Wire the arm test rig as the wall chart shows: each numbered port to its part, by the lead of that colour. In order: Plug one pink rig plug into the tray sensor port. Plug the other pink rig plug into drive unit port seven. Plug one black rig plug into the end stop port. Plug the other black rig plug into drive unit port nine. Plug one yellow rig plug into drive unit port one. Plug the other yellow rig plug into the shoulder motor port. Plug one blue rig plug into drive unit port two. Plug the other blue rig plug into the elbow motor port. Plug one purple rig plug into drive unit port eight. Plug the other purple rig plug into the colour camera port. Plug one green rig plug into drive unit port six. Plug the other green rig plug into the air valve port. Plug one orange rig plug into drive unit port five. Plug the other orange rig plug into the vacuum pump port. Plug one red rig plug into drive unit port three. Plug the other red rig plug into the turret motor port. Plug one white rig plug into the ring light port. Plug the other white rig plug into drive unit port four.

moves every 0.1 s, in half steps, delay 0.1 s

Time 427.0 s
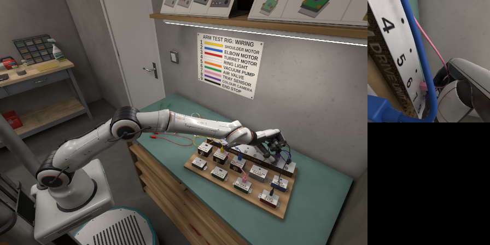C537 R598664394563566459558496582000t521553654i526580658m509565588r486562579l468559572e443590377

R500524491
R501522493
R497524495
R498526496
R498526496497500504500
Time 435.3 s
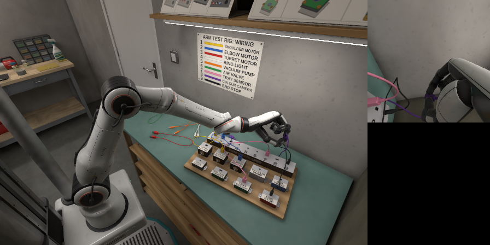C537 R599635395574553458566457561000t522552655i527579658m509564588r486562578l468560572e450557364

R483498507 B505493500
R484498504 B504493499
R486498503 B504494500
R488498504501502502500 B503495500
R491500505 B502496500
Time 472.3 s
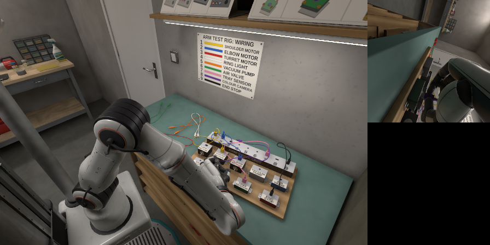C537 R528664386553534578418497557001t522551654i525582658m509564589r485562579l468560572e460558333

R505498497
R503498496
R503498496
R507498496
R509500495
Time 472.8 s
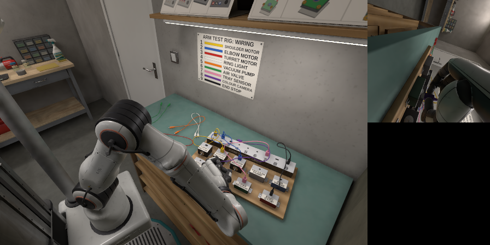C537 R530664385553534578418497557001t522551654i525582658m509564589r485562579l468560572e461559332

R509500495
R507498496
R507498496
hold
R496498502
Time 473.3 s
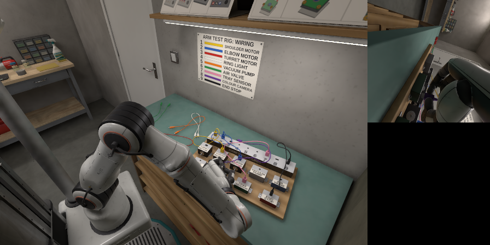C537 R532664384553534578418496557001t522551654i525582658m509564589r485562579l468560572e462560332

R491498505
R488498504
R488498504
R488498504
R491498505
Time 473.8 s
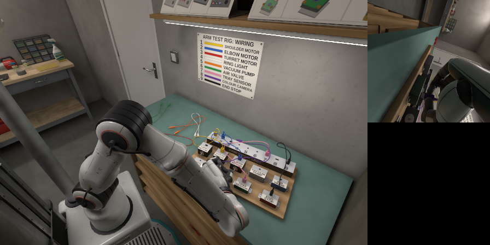C537 R530664385553534578418497557001t522551654i525582658m509564589r485562579l468560572e461559332

hold
hold
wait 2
R497498499496500502500t500509496
R497500499
R497502499497500499500
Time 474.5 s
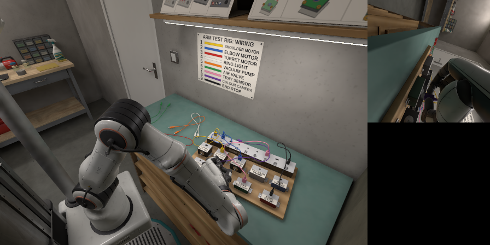C537 R530664385553535577418497557001t521551654i525582658m509564589r485562579l468560572e460558333

R497506499
R497506499
R499506498
R501506497
Rt503511495i503487493
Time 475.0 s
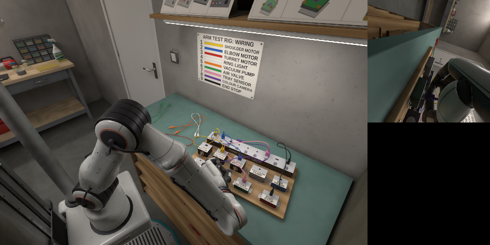C537 R529666385553536577418497557000t520551654i525583658m509564589r485562579l468560572e461558332

R502504499t504513494i503484491
Rt504515493i503482490
Rt505517492i504481489
Rt505519491i504479487
R504504500i504478487
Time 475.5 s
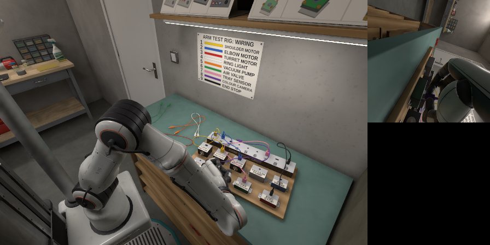C537 R529666385553536577418497557000t520552653i529583658m509564589r485562579l468560572e461559332

R506504499t505519491i499479488
R508504498
hold
R503504501
R504506503t508519490i505478487
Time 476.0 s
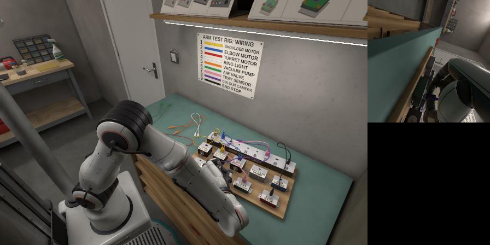C537 R530666385553536577418497557000t518552653i525583658m509564589r485562579l468560572e462559332

R504508503
R501512502
R502514499
R504514498
R501498502
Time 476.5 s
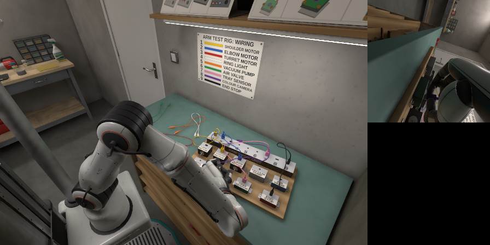C537 R530667385553536577418497557000t517553653i525583658m509564589r485562579l468560572e462559332

hold
hold
hold
hold
hold
R500498500
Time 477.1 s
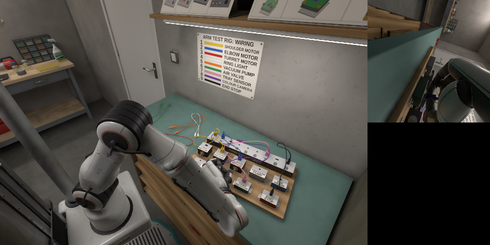C537 R530666385553536577418497557000t518552653i525583658m509564589r485562579l468560572e461559332

R498494501
R498492501t508518492i505480488
R498492501t507514494i503484491m500501499r500500499l500500499
R499492498t506510496i502488493m500501498r500501498
Rt505509496i502489494m500501499r500500499
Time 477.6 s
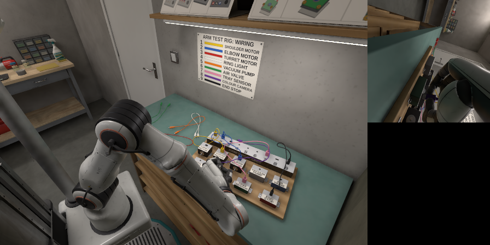C537 R530665385553536577418497557001t520552654i525582658m509564588r486562579l468560571e461559332

R498496501l501500500
Rm500499501l501500501
hold
hold
R503488505496492502500
R508478512490484503500
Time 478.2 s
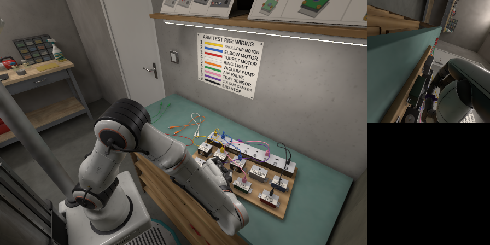C537 R530664385553536577418498557001t521551654i525582658m509564588r486562579l468560571e460558333

R512468519485476506500t502511495i502488494m500500501
R514462522481470507500t502510496i502489495
R516460523474464507500t502511495i502488494
R515462524468460508500t503513494i503486493r500500501
R514470522462458509500t503515493i503484492
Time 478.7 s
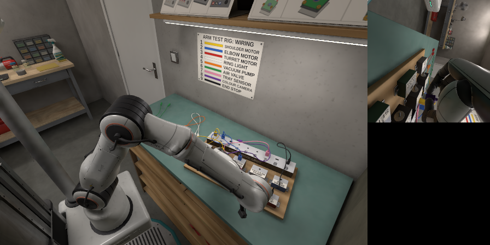C537 R533657389531551580407501536001t521551654i525582658m509564589r486562579l468560571e462559338

R509482518457458509500t504517491i504482490
R506490512454460506500t504519490i504481488
R504494512452462503500t505521489i504479487
R502496512453462500500i500480488
R500496513453460495500
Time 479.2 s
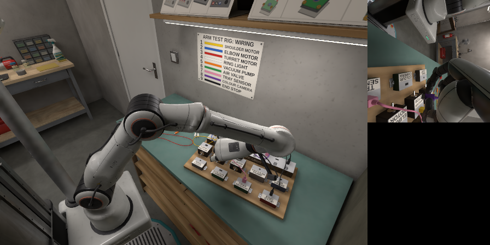C537 R534653392500581558400502497000t520552654i530581657m509564589r486562580l468560572e470565349

R498496513452460491500
R496496513453462488500
R498492517453462484500
R498484522454460481500
R500470530457460477500
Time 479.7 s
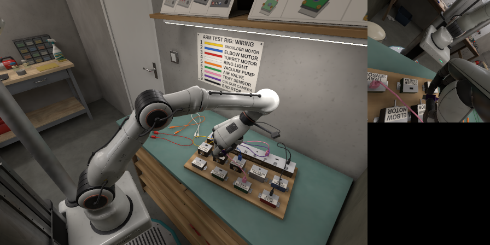C537 R534653393495599516408502461000t518551654i525582658m509564589r486562580l468560572e471569365

R503460537459460474500
R505452540460462471500
R504450543461462468500
R504452538466458466500
R502456535472454467500
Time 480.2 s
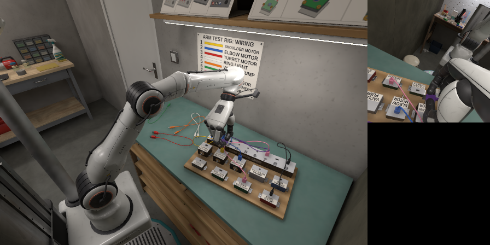C537 R538641401521596481429502429000t518551654i525582658m509564589r486562580l468560572e462567379

R500466522480450474500
R498476510486444482500
R498482501494440489500
R500484500500438496500
R505470509500438500500
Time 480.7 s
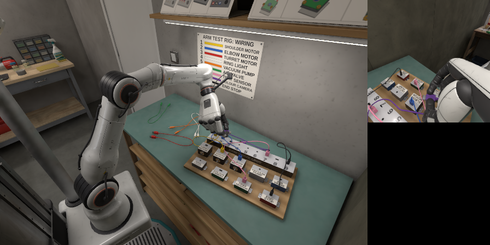C537 R540632408551585485473500404000t519551654i525582658m509564589r486562580l468560572e444556376

R510452520500438500500
R517434532500438500500
R523424540501436502500
R527416547503436501500
R523418549502438499500
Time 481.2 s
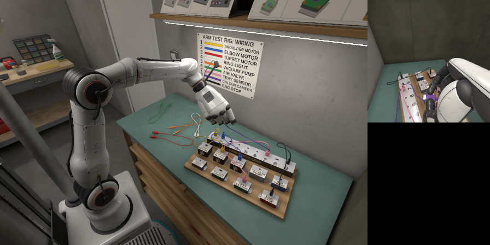C537 R544618417550585516531499405000t519551654i525582658m509564589r486562580l468560572e430547362

R515428551502438499500
R507442553502436499500
R493464556504436498500
R476490558504436498500
R460514561504436498500
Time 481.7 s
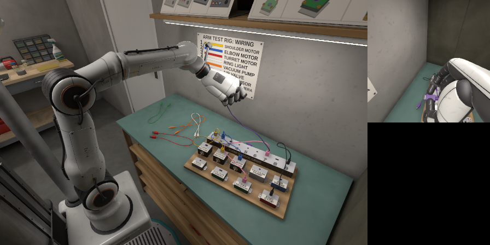C537 R547602433532586541578500438000t519551654i525582658m509564589r486562580l468560572e423545353

R449530563504436498500
R445538563504438500500
R445538560504442500500t505521489i504479487
R450538555503446501500
R455534548503452501500
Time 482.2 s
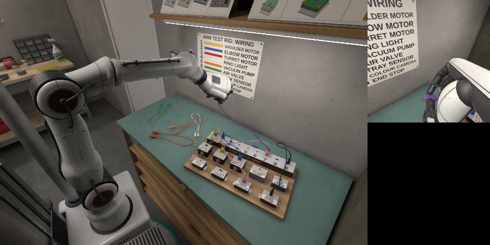C537 R532610452504585552600500492000t519552654i526582658m509564589r486562580l468560572e419544349

R457532547504456500500
R457532547504456500500
R458534549503454501500
R457534552504452503500
R453536556504450503500
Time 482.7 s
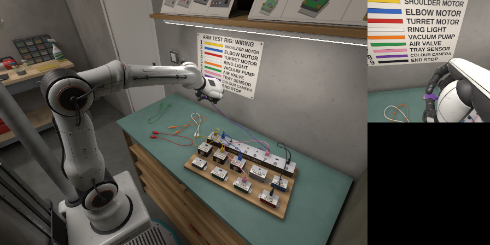C537 R519620466483586548594500534000t519552654i529582658m509564589r486562580l468560572e424545353

R449536563505448502500
R440542572505446502500i501480488
R434548577503444501500
R426554583503454501500
R423556585504468503500
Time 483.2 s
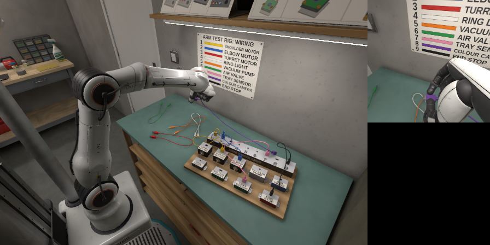C537 R503631484461586534566501575000t518552654i525582658m509564589r486562580l468560572e437550366

R421554582504484503500
R419556583503492501500
R422562579504496500500
R428570574504496500500
R452582547
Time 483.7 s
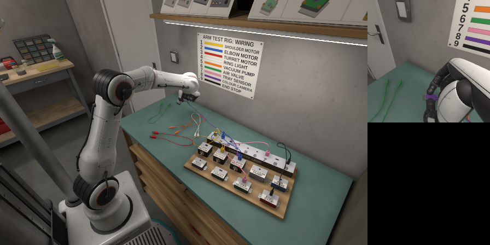C537 R481647507455585526551501586000t518552654i525582658m509564589r486562580l468560572e440557381

R477596521502500499500
R495592503
R498582496
R500564496
R501548497
